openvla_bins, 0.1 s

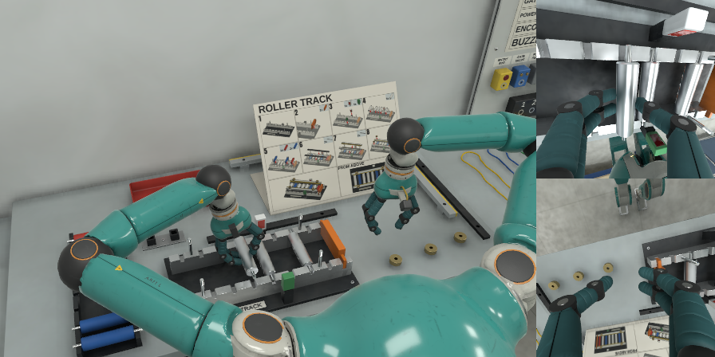R 265 102 1213, -1 79 62, -99 8 -12, 35, tips 0 -26 145, 12 26 146, -12 26 146. L -55 174 1263, 24 71 67, 92 -38 8, 22, tips 0 20 145, 12 -19 146, -12 -19 147. Base. Camera 1003, 0 -78 -62

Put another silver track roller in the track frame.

128 128 128 128 128 128 71 128 128 128 128 128 128 128 128 128 128 129 128 128 130 129 14 128 128 128 128 128 128 128 128 128 128 128 128
